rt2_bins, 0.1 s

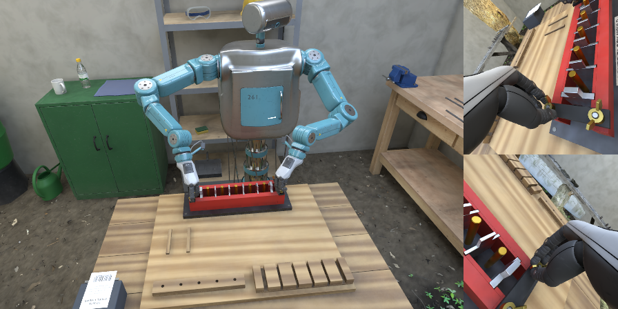R 522 -320 958, 0 0 -100, 98 22 0, 7, tips 11 33 124, 21 47 122, 2 64 125. L 525 20 959, 0 0 -100, -71 70 0, 4, tips 22 -33 125, 21 -64 127, 5 -40 120. Base. Camera 1385 -223 1716, -83 5 -56, 8 100 -3

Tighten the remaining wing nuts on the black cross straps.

0 128 128 127 129 127 134 213 129 125 128 128 133 128 128 131 128 128 128 128 128 129 135 222 126 130 128 128 126 127 129 120 130 128 128 128
